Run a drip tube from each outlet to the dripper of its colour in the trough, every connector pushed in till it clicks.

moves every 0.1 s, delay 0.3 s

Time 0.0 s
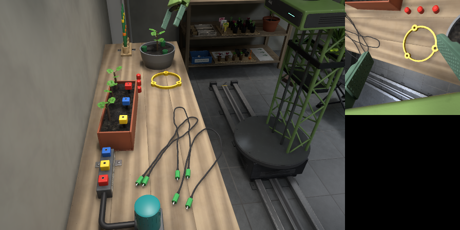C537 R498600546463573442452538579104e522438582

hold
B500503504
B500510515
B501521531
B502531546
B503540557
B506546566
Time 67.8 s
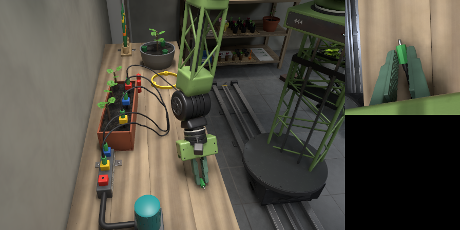C537 R523661375515585449404500472014e534494424

R500499500
R499493500501499502500
R499486500502497504500
R500481501505494508500
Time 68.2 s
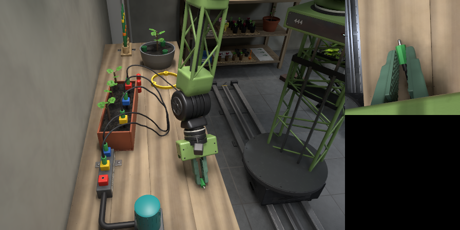C537 R523661375515585449404500472013e534494424

R499479501507491511500
R499476501509489513500
R499474501509489514500
R499471501509489514500
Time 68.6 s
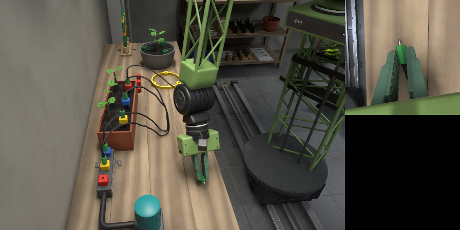C537 R523655376511588454406494466013e537488423

R498468501509489513500
R496466501509490513500
R491466501509490514500
R481469499509491515500
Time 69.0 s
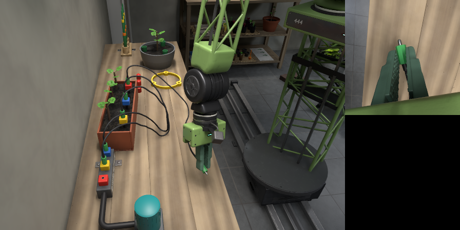C537 R523643376499594467416481450013e547475421

R471475497509492516500
R462487496509493516500
R456496494510493515500
R452504493511494515500
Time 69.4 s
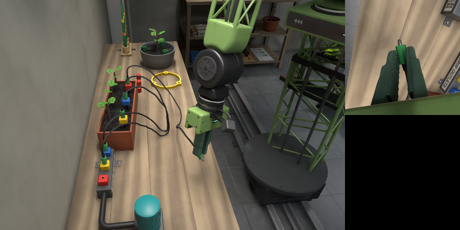C537 R517629376483596478429473435013e557462420

R451507494512494515500
R451508494512494515500
R452508494512495515500
R454510495513496515500
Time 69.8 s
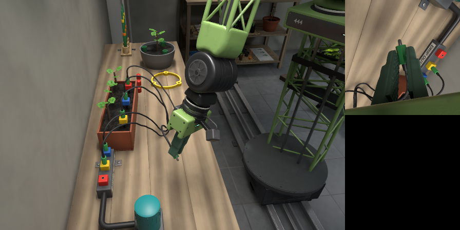C537 R498628375464593490442470424013e557464418

R455510496513496515500
R457510497514496514500
R459510498514497514500
R462510499514497513500
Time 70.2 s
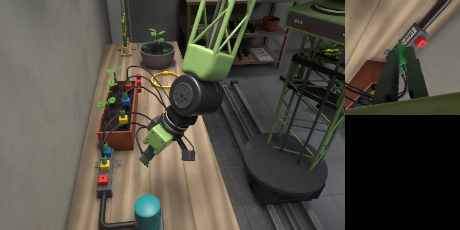C537 R479631373446584504454474415013e553476413

R465510500515498513500
R470508501515499512500
R475507500514499511500
R481506501512499509500
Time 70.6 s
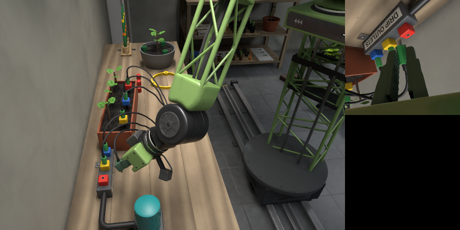C537 R462635372431571517462485409013e550492408

R487505501509499507500
R492503501505500504500
R494502501502500502500
R496501500501500501500
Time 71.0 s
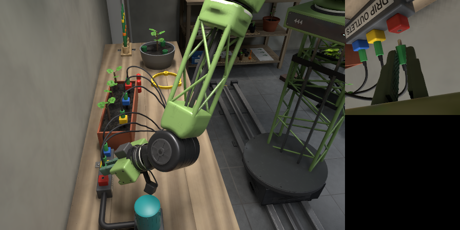C537 R452637373422556528465498407013e547506404

R499501500
hold
hold
hold
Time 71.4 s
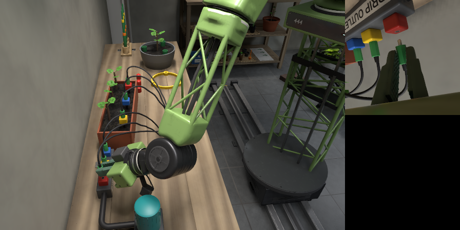C537 R450638373420553530465500406013e547511403

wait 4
R500503500
R499507500
R499508500
R500508500
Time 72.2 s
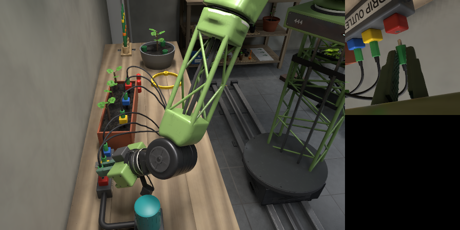C537 R450638373420553530465500406013e547511403

R501508500
R500509500
R500510500
R500512501
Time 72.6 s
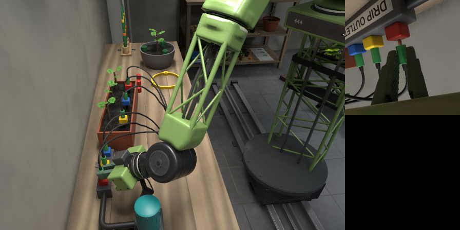C537 R450641373420553530465500406013e546514403

R500514500
R500515500
R500517501
R499518501
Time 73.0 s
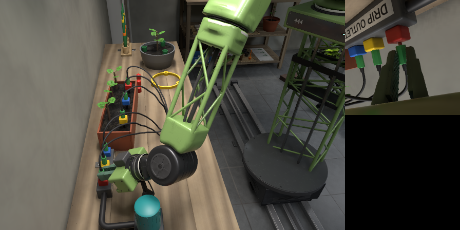C537 R450642373420551530464500407013e546515402

R499519501
hold
R500508501
R500502501
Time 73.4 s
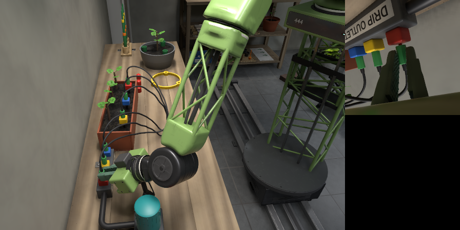C537 R450643373419550531464500407013e546517402

R500500501
hold
hold
R500500500500500500517
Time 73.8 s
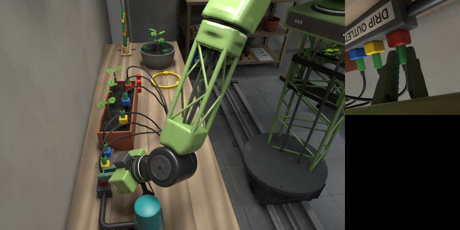C537 R450643373420552530465500406013e546516402

hold
hold
hold
R504497499
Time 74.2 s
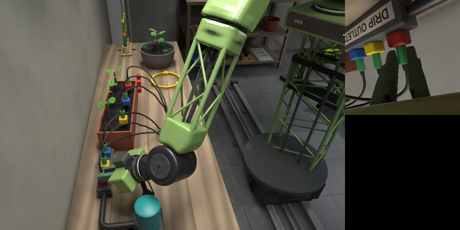C537 R450643373420553530465500406020e546515402

R511493496501499499500
R520486493501499496500
R528480490500500492500
R531471488498500489500
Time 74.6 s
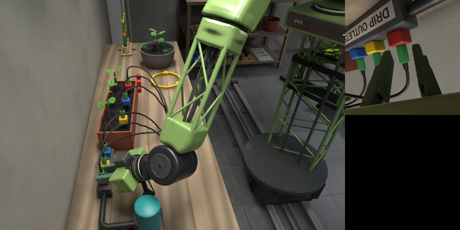C537 R451642373420553530465500406030e546515402

R531466489497501487500
R526463491495501487500
R522463492494501487500
R517468494494501489500
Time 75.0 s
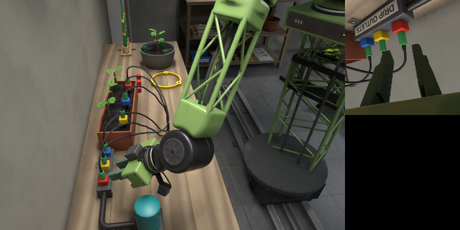C537 R462633368427562528466503406030e553502401

R511477495495501491500
R507487497497501494500
R504492499498500497500
R502495500
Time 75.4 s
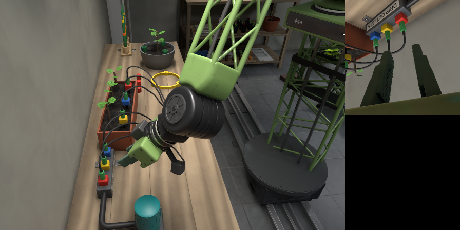C537 R471618365438575524465501406030e558483405

hold
hold
hold
hold
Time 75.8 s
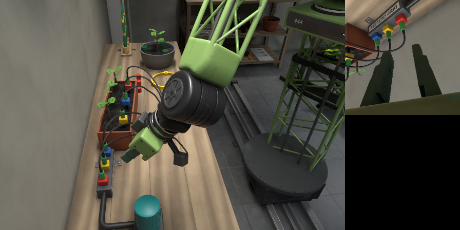C537 R473615365442578522465500406030e559477407

hold
hold
hold
hold
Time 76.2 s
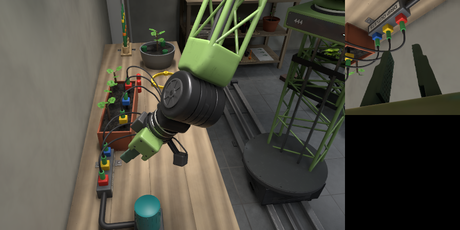C537 R472615365442578522465500406030e559477407

hold
hold
hold
hold
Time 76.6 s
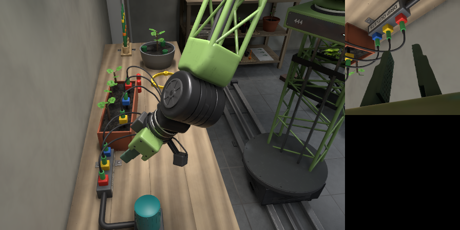C537 R472615365442578522465500406030e559477407

done
